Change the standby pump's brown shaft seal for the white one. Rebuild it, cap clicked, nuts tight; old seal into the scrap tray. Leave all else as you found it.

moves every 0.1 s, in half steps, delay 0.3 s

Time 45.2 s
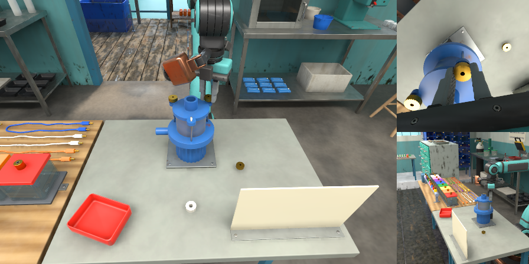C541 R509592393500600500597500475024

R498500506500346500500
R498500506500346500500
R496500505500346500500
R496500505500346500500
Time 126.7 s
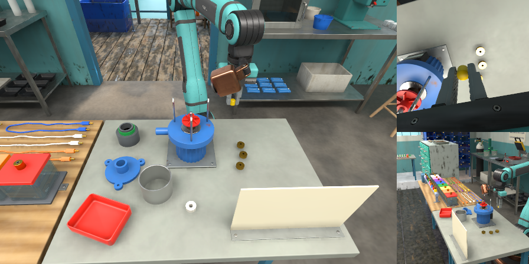C541 R531603402499600500600501504017

R515630511
R508604507
R505576504
R502554501
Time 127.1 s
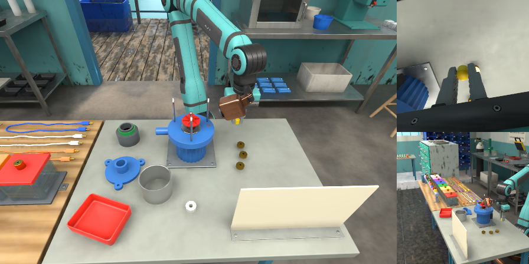C541 R537623405500600500600500504017

R502538501
R500524500
hold
hold
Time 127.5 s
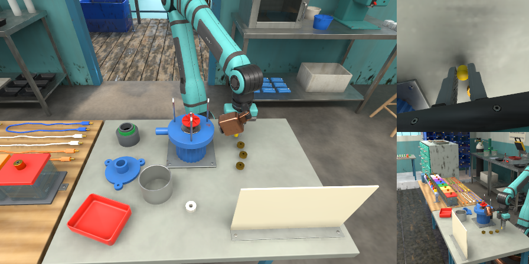C541 R538641406500600500600500504017

hold
hold
R499500502500500500515
R499500502500498500500
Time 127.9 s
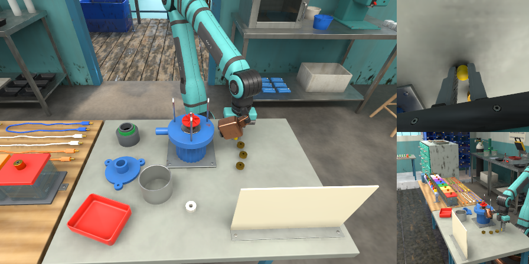C541 R538644405500600500600500504017

hold
hold
R502494501
R502480501
R500460500
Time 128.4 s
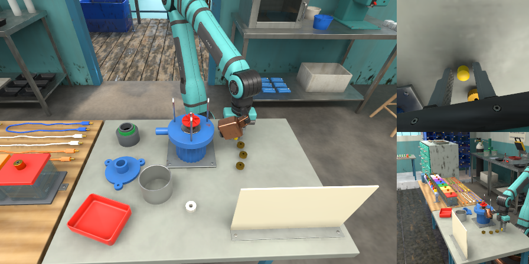C541 R538644406500600500600500505032

R498428499
R496400498
R493370497
R487352495500502500503
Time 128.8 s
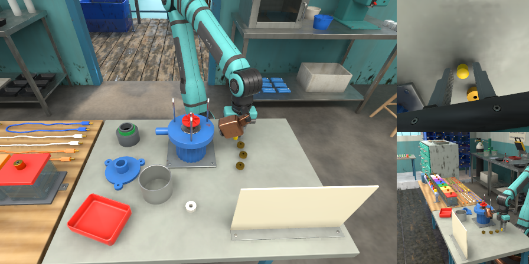C541 R538642405500600500600500505032

R476342490
R465340486
R451344478
R437350470
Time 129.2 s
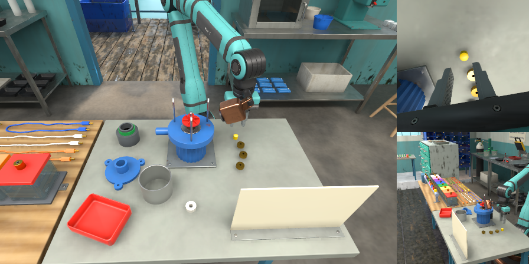C541 R537624405500600500600500505032

R419362460
R401380453
R388408447
R378436444
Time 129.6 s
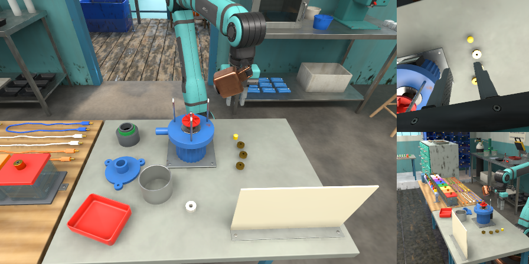C541 R531599402501600500600499504035

R378474444
R380508444
R401544453
R426572465
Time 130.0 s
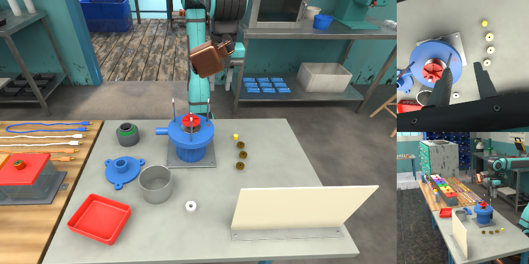C541 R515583394501600500600499504035

R454590479
R475594492
R490584498
R496566500
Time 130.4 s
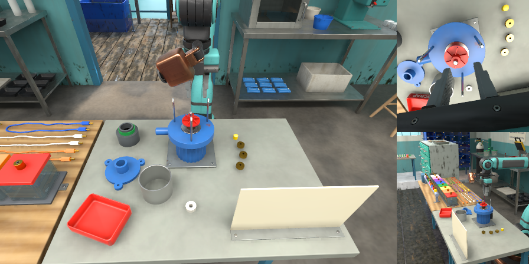C541 R498586386501600500600499504035

R499542502
R499522502
hold
hold
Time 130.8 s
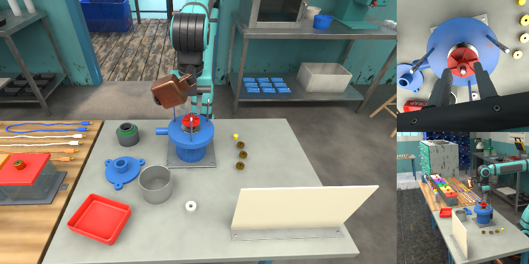C541 R495600385500600500600500504035

hold
R500498500500500500475
hold
hold
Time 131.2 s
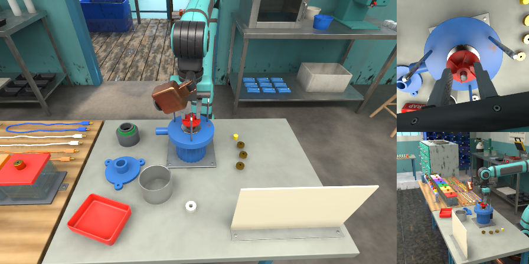C541 R495603385500600500600500504035

hold
R499498502
R499486502
R499470502
R499446502
R499430502
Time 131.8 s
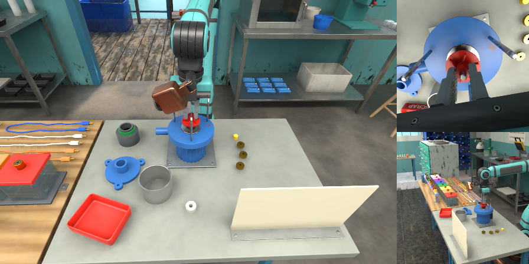C541 R496603385500600500600500504020

R506418502
R516412502
R545418507
R577432512
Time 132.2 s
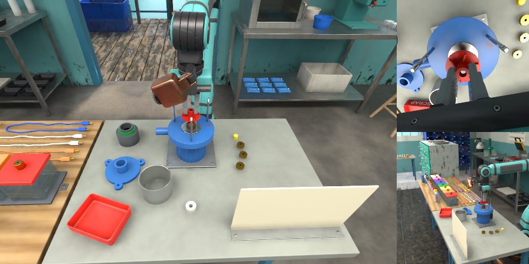C541 R495597385500600500600500504020

R607456518
R628478520
R638504522
R644526522
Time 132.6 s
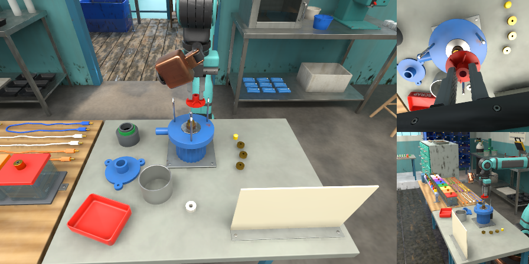C541 R501584385500600500600500504020

R642548524
R638566522
R628582520
R618598518
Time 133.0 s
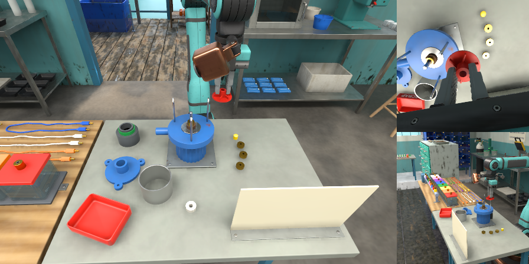C541 R521583388499600500600501504020

R605612517
R591624516
R575634513
R560642512
